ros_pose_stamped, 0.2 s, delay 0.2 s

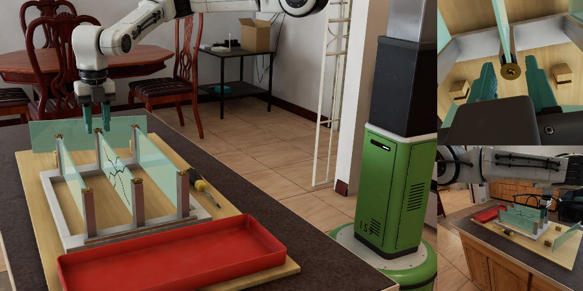R 871 -118 143, 0 0 -100, 100 0 0, 35. Base. Camera 1110 1123 551, -40 -85 -35, -90 43 1
pose: {position: {x: 0.8709, y: -0.1176, z: 0.1429}, orientation: {x: 0.708, y: 0.706, z: 0.000, w: 0.000}}
gripper: {position: 0.0351}
base: {forward: 0.0000, left: 0.0000, turn_left: 0.000}

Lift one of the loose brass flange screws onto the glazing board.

pose: {position: {x: 0.8712, y: -0.1176, z: 0.1435}, orientation: {x: 0.708, y: 0.706, z: 0.000, w: 0.000}}
gripper: {position: 0.0282}
